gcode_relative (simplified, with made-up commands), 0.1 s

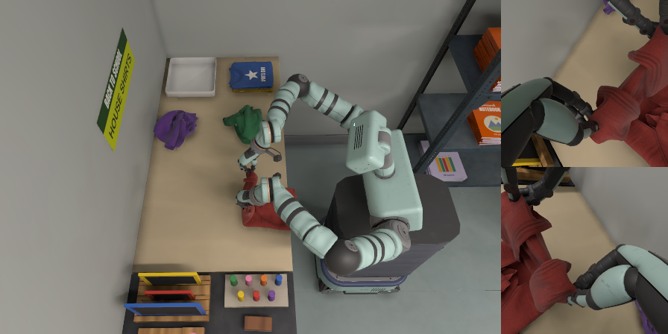R 590 -56 972, -10 0 -99, 96 26 -10, 1, tips 14 29 106, 17 43 106, 7 42 107. L 593 86 971, -11 0 -99, -96 26 11, 0, tips 15 -36 103, 19 -48 105, 4 -46 104. Base. Camera 572 628 2129, 1 -52 -86, -100 0 -1

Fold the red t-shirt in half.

T1 G91 G1 X-16.2 Y1.3 Z-3.2 A0.0 B0.0 C0.0 S0.0
T2 G91 G1 X-15.2 Y1.4 Z-3.7 A0.1 B0.2 C0.0 S0.0
